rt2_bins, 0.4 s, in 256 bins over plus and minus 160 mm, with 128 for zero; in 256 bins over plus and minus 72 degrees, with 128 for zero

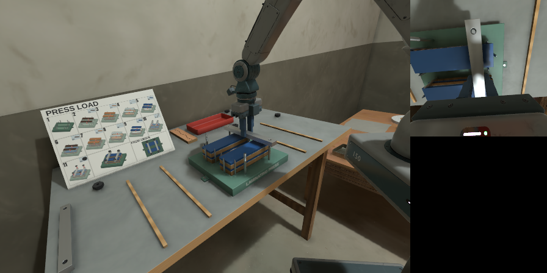R 463 -227 107, 0 0 -100, -73 -69 0, 26. Base. Camera 507 437 404, 16 -90 -42, -99 -13 -10

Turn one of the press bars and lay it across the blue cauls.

0 128 128 120 128 128 128 220 128 128 128
